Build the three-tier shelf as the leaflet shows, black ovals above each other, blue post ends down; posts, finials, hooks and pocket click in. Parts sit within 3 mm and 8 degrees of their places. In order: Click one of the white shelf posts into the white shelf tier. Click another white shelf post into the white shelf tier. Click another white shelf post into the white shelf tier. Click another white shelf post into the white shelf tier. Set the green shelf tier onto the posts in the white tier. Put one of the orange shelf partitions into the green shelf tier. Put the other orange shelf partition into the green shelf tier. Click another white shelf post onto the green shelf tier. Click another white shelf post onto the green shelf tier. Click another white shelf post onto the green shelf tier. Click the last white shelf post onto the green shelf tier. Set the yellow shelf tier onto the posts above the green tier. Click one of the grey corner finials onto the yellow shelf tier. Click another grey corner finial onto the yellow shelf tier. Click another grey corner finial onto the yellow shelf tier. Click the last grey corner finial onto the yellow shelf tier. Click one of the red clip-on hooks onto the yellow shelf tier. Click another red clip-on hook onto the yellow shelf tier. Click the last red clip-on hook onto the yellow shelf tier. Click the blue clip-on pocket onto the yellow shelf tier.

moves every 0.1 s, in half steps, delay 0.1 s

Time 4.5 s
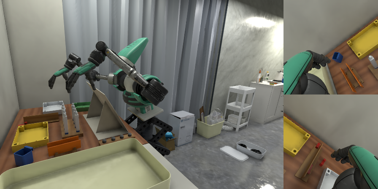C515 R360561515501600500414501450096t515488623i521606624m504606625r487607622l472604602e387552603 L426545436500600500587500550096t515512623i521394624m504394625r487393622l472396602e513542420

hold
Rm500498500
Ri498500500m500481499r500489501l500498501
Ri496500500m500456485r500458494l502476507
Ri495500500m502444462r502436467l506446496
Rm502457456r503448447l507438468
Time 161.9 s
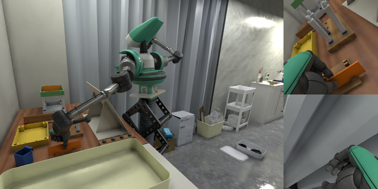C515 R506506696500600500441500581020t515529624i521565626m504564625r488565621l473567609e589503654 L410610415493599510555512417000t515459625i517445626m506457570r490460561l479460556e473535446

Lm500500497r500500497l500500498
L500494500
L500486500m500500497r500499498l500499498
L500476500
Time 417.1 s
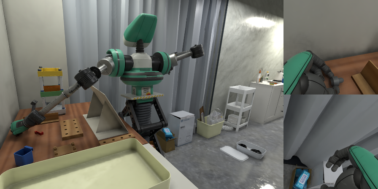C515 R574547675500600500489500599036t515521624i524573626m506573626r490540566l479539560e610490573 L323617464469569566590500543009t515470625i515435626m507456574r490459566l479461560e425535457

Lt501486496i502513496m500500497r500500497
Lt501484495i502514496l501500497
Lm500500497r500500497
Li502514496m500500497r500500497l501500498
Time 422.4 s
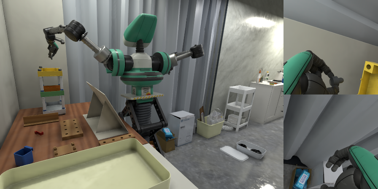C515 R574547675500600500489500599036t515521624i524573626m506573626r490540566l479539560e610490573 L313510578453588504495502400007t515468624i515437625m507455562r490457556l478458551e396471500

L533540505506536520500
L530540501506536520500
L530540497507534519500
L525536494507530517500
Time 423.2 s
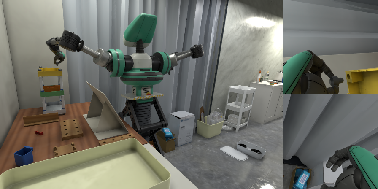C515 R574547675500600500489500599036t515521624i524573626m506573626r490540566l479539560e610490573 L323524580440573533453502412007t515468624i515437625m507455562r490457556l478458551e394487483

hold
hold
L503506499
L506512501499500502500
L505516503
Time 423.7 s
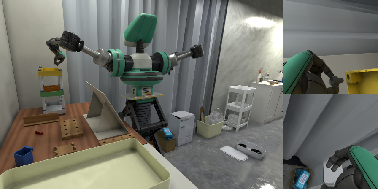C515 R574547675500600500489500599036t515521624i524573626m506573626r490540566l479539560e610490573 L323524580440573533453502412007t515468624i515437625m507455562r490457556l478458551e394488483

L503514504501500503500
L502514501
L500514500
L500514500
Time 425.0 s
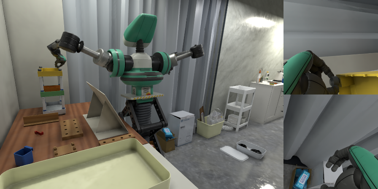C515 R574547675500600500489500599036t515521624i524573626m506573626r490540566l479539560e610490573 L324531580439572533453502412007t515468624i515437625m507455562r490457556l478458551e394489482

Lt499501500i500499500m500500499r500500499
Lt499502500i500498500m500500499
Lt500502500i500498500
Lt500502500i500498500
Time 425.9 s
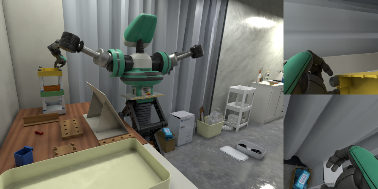C515 R574547675500600500489500599036t515521624i524573626m506573626r490540566l479539560e610490573 L324531580439572533453501412019t514476624i515429625m507456567r490460559l478459553e394489482

Lm499500505r500499504l500500503
Lm500501504l500500502
Lm500500502r500500502
Lr500500502
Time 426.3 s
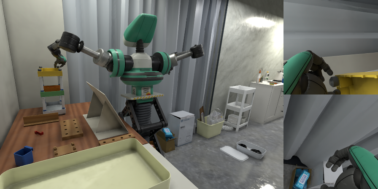C515 R574547675500600500489500599036t515521624i524573626m506573626r490540566l479539560e610490573 L324531580439572533453501412020t515477624i515428625m506456572r490459563l478460558e394489482

Lr500501501l501500501
L498498499r500501501
L498494499
L498492499t500496500i500504500
L500494500
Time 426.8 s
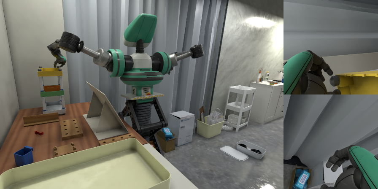C515 R574547675500600500489500599036t515521624i524573626m506573626r490540566l479539560e610490573 L324531580439572533453501412020t515477624i515428625m506457574r490460566l479461560e394489482

Lt500496500i500504500
Lt500497500i500504500
Lt500497500i500504500
Lt500497500i500504500
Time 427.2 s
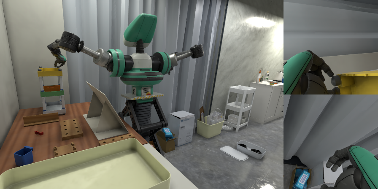C515 R574547675500600500489500599036t515521624i524573626m506573626r490540566l479539560e610490573 L324530580439572533453501412013t515473624i515433625m506456574r490460566l479461560e394488482

Lt500497500i500505500
Lt499497500i500505500
Lt500497500i499500500
Lt500498500i500504499
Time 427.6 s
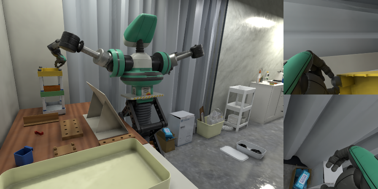C515 R574547675500600500489500599036t515521624i524573626m506573626r490540566l479539560e610490573 L324530580439572533453501412009t515470624i515436626m506456574r490460566l479461560e394488482

Lt501493498i502509497m500500498r500499498l500500498
Lt501488496i502515495m500500497r500500497
Lt501487496i502515495m500500497l501500497
Lt501487496m500500497r500500497
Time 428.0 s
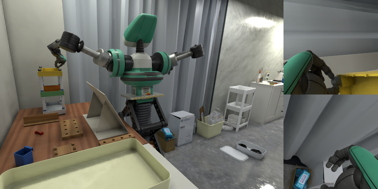C515 R574547675500600500489500599036t515521624i524573626m506573626r490540566l479539560e610490573 L324530580439572533453501412007t515469624i515437625m506456572r490460564l479461558e394488482

Lt501487496m500500497r500500497l501499498
Lm500500497l500500498
Lm500500497r500500497l500500498
L500502500t502484495i503517495m500500497l500500498
L500508500t502480493i504521492m500500497r500499497l500499498
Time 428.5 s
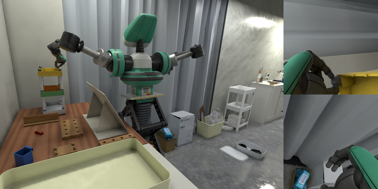C515 R574547675500600500489500599036t515521624i524573626m506573626r490540566l479539560e610490573 L324530580439572533453501412007t515469624i515437625m506456568r490460560l479460555e394488482

L500516500498500499500t502479493i504522492m500500497l500499498
L500522500t503479492m500500497r500499498l500499498
L500528500m500499498l500499498
L498528499t506479492r500499499
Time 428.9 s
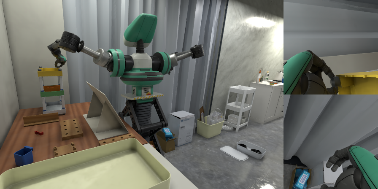C515 R574547675500600500489500599036t515521624i524573626m506573626r490540566l479539560e610490573 L324531580438571533454501411006t513468624i516438625m506456564r490459558l478459552e394489482

Lt507479493m500499499
hold
Lt506479493i504523491r499499499
hold
L496516500
L496508500
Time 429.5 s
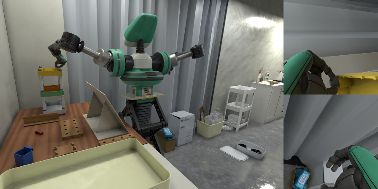C515 R574548675500600500489500599036t515521624i524573626m506573626r490540566l479539560e610490573 L324532580438571533454501411007t512468623i517438625m506455563r490458556l478458551e394489482

L497500501
L498492499
L498492499
hold
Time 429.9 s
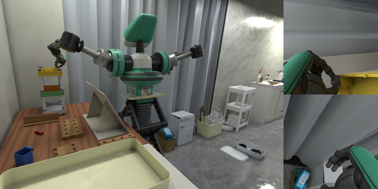C515 R573547675500600500489500599036t515521624i524573626m506573626r490540566l479539560e610490573 L324531580439572533453501412007t514468624i518438626m506455563r490458556l478458551e394488482

L501494498t502479493r500499500
hold
hold
hold
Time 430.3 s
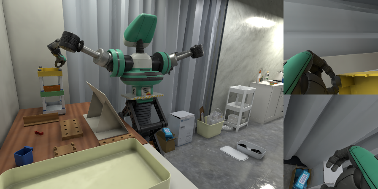C515 R574547675500600500489500599036t515521624i524573626m506573626r490540566l479539560e610490573 L324530580439572533453501412007t514468624i518438626m506455563r490457556l478458551e394488482

L500504500t502474490i502527488
L500510500t502475490i501525489
Lt501491498i501509498
Lt501501500i500499500
Lt501502500
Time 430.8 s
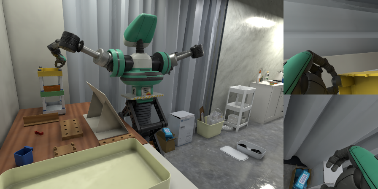C515 R574547675500600500489500599036t515521624i524573626m506573626r490540566l479539560e610490573 L323530580439572533454501411006t514468624i525439626m506455563r490457556l478458551e394488482

Lt502502500i499498500
Lt502502500i499498500
L500502500t501506500i499494500m500501502r500501501l500501501
Lt501507500i497492499m500501505r500500503
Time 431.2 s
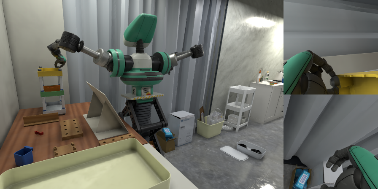C515 R574547675500600500489500599036t515521624i524573626m506573626r490540566l479539560e610490573 L324531580439572533453501412011t514471624i520435626m506455563r490457556l478458551e394488482

Li497495499m500501506r500501504l501502505
Li497498500m500500506r500503505l501501504
Lm500500506r500502506
Lm500501505l501501503
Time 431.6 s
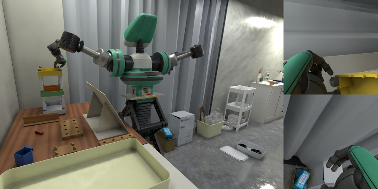C515 R574547675500600500489500599036t515521624i524573626m506573626r490540566l479539560e610490573 L324531580439572533453501412020t515477624i516429625m506456569r490459560l479460555e394488482

Lm500500502r500499503
Lm500500502r500500502l500501503
hold
hold
L500472500t500496501i500505500
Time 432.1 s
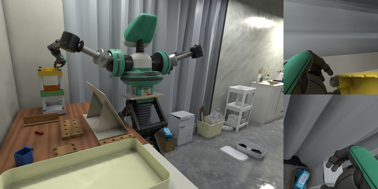C515 R574547675500600500489500599036t515521624i524573626m506573626r490540566l479539560e610490573 L324531580439572533453501412020t515478624i515428626m506456574r490460566l479461559e394488482

L504442500501502498500
L521416497501510498500t500496500e509492495
L544412492499520497500t500496499i500506499
L572430484497526496500t500498500i500501500
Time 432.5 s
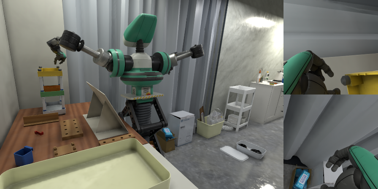C515 R573547675500600500489500599036t515521624i524573626m506573626r490540566l479539560e610490573 L325522580440573534451501413015t515474625i515433626m506456574r490460566l478461559e395487482

L592458475497528496500
L605488466497532496500
L607510458497534496500
L601530451497536496500
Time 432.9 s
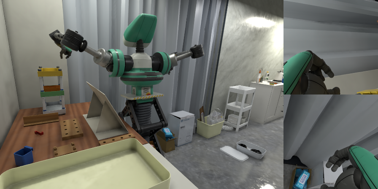C515 R574547675500600500489500599036t515521624i524573626m506573626r490540566l479539560e610490573 L343512576449574544435501424012t515472625i515434626m506456574r490460566l478461559e402486476

L595544446495536496500
L586554441495538496500
L577560437494540495500
L565564434494542495500
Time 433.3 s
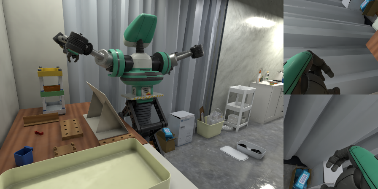C515 R574547675500600500489500599036t515521624i524573626m506573626r490540566l479539560e610490573 L360519567460576552421500439012t515472625i516434626m506456574r490460566l478461559e412491466

L555566431494542495500
L545568429495542497500
L536568429495542497500
L527566429493542497500e503516493
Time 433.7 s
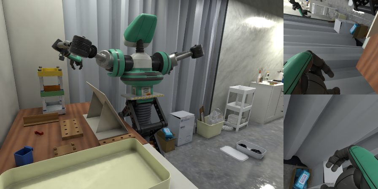C515 R574547675500600500489500599036t515521624i524573626m506573626r490540566l479539560e610490573 L375533552479578559406500466012t515472625i516434626m506456574r490460566l478461559e418495461

L520564430493540497500e497512496
L515564432492540498500e491510500
L510562434494542499500
L504560436494542499500
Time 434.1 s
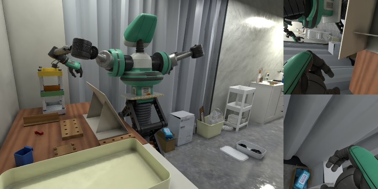C515 R574547675500600500489500599036t515521624i524573626m506573626r490540566l479539560e610490573 L380546538497580559400500493012t515472625i516434626m506456574r490460566l478461559e419498460

L500558436493542501500
L495558436493542501500
L492556438493542501500
L491554440493540501500
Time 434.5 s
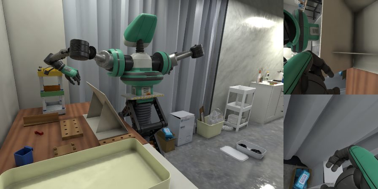C515 R574547675500600500489500599036t515521624i524573626m506573626r490540566l479539560e610490573 L381556527511582556402500519012t515472625i516434626m506456574r490460566l478461559e415499461

L488552441492540503500e473486520
L486552442494540504500e468470529
L485550444494542504500e466464535
L484548446494542504500e470474530
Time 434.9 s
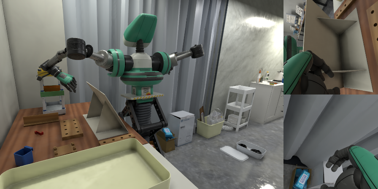C515 R574547675500600500489500599036t515521624i524573626m506573626r490540566l479539560e610490573 L379568513526585547412500548012t515472625i516434626m506456574r490460566l478461559e410497465

L482546445494542504500e474492523
L479544446496540505500
L478542448496540505500
L478542449496540505500
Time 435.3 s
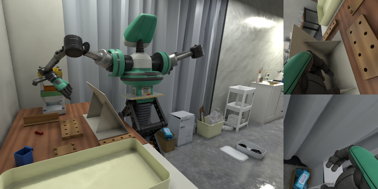C515 R573547675500600500489500599036t515521624i524573626m506573626r490540566l479539560e610490573 L376577501536587535430500571012t515472625i516434626m506456574r490460566l478461559e405494469

L477540451496542505500
L476538453496542505500
L476538453497540507500
L476538453497540507500
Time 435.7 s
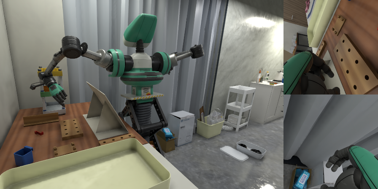C515 R574547675500600500489500599036t515521624i524573626m506573626r490540566l479539560e610490573 L372584492541588524449500586012t515472625i516434626m506456574r490460566l478461559e401496471

L475536455499540506500
L474534457499542506500
L472534456499542506500
L474534457499540506500e498504499
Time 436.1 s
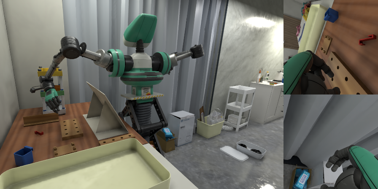C515 R574547675500600500489500599036t515521624i524573626m506573626r490540566l479539560e610490573 L366593481542590510478500598012t515472625i516434626m506456574r490460566l478461559e399496473

L473532458499540506500
L473532458499540506500
L473530458499542506500
L472530460501542507500
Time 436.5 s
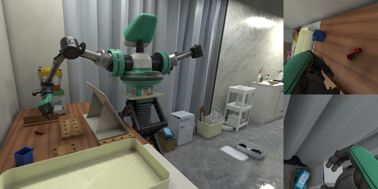C515 R574547675500600500489500599036t515521624i524573626m506573626r490540566l479539560e610490573 L361598473541591499503500600012t515472625i516434626m506456574r490460566l478461559e399496473

L472528462501540507500
L472528462501540507500
L473526463502538505500e504500495
L477522469502532505500
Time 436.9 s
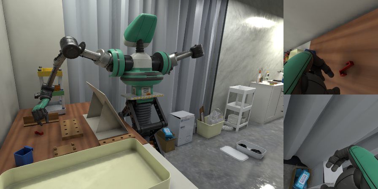C515 R574547675500600500489500599036t515521624i524573626m506573626r490540566l479539560e610490573 L355605464535593487534500594012t515472625i516434626m506456574r490460566l478461559e398496474

L484514479502524505500
L492508489501514503500
L497502496
hold
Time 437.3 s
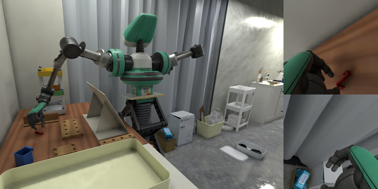C515 R574547675500600500489500599036t515521624i524573626m506573626r490540566l479539560e610490573 L351609459530594483550500587012t515472625i516434626m506456574r490460566l478461559e399496473

hold
L487506500499498502500
L476514500
L471520501499496502500
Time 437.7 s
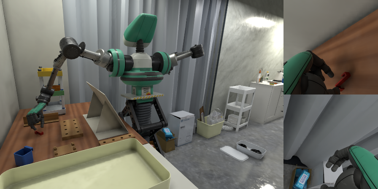C515 R574547675500600500489500599036t515521624i524573626m506573626r490540566l479539560e610490573 L349609459529594482550501587012t515472625i516434626m506456574r490460566l478461559e398496473

L476524500
L487528500
L496530500
L500520500
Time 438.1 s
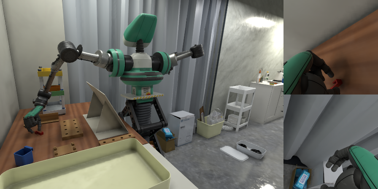C515 R573547675500600500489500599036t515521624i524573626m506573626r490540566l479539560e610490573 L345615459529594483548501588012t515472625i516434626m506456574r490460566l478461559e394501476

hold
hold
Lt500496500i500504500
Lt500494500i500506500
Li500506500
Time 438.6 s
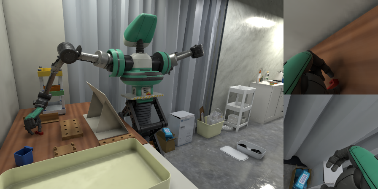C515 R574547675500600500489500599036t515521624i524573626m506573626r490540566l479539560e610490573 L345617459529594483548501588012t515472625i516434626m506456574r490460566l478461559e393503477

Lt500494500i501507500
Lt500494500i501506500
Lt500494500i501507500
Lt500497499i500504499
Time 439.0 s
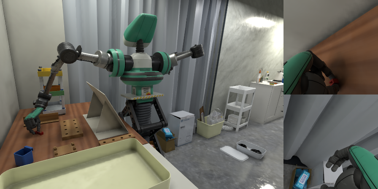C515 R574547675500600500489500599036t515521624i524573626m506573626r490540566l479539560e610490573 L345616459529594483548501588001t515465625i516442626m506456574r490460566l478461559e393503477

Lt501493497i501508497m500500499r500500499
Lt501489496i502511495m500500497r500500497l501499498
Ll501499497
Lt501488496i502511496m500500497r500500497
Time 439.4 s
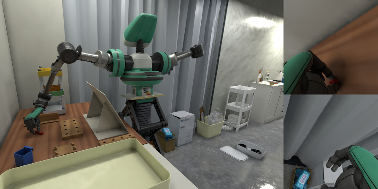C515 R574547675500600500489500599036t515521624i524573626m506573626r490540566l479539560e610490573 L345617459529594483548501588000t515464625i516444626m506456573r490460565l479461559e393503477

Lm500500497r500500497l501500498
Lm500500497l500500498
Lm500500497r500500497l500500498
hold
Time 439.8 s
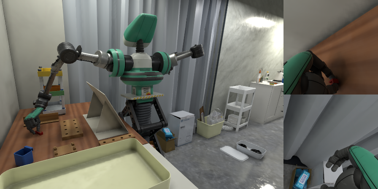C515 R574547675500600500489500599036t515521624i524573626m506573626r490540566l479539560e610490573 L345617459529594483548501588000t515464624i517443626m506456570r490460562l479461556e393503477

Lm500500497r500499497l500499498
L501492498
L502480492
L504476482t502489497m500500497r500499498l500499498
L508482469
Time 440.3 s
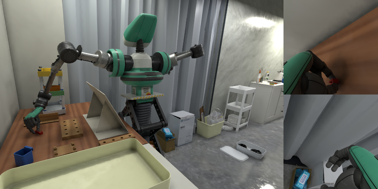C515 R573547675500600500489500599036t515521624i524573626m506573626r490540566l479539560e610490573 L345615458529594483548501587000t515464624i517443626m507456566r490459558l478460553e394502476

L514490451e515490487
L519494427m500499499r499499499e518488486
L523496411e517490488
L525500401e513494491
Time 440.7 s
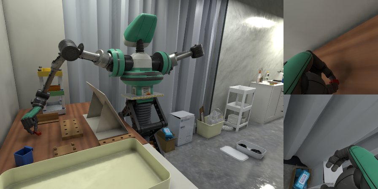C515 R574547675500600500489500599036t515521624i524573626m506573626r490540566l479539560e610490573 L348612449529594483548501588000t515462624i517445625m507456563r490458556l478459551e397499474

L526508408e508502493
L522512422e500508496
L514516447e494514499
L506516474
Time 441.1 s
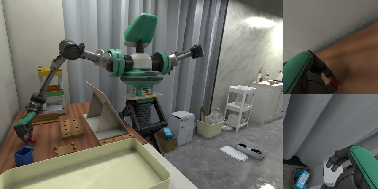C515 R574547675500600500489500599036t515521624i524573626m506573626r490540566l479539560e610490573 L353614430529594483548501588000t515462624i517445625m507455563r490458556l478459551e398499472

L502514492
hold
L500502500498500499500
hold
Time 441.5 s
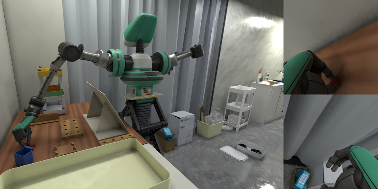C515 R573547675500600500489500599036t515521624i524573626m506573626r490540566l479539560e610490573 L354617427529594483548501588000t515462624i517445625m507455563r490458556l478459551e397501473

hold
Lt502493498i500507498r500499500
Lt501498499i500502499
Lt500501500i500499500r500501500
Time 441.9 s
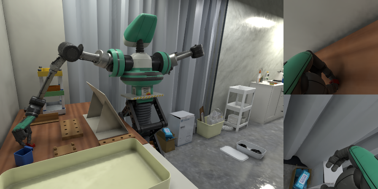C515 R574547675500600500489500599036t515521624i524573626m506573626r490540566l479539560e610490573 L354617427529594482548501588000t515462624i517445625m507455563r490458556l478459551e397501473

Lt500501500r500501500
Lt500501500i500498500
Lt500502500i500498500
Lt500505500i499494500m500500502r500500501l500501501
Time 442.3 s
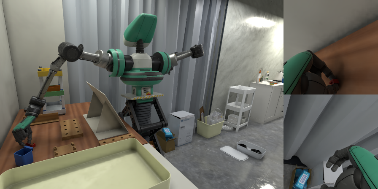C515 R574547675500600500489500599036t515521624i524573626m506573626r490540566l479539560e610490573 L354617427529594482548501588001t515465625i516443625m507455563r490458556l478459551e397501473

Lt500508500i499490500m500499504r500502503l501502503
Lm500501506r500501506l501502505
Lt500504500i499496500m500503506
Lm500502506r500500503
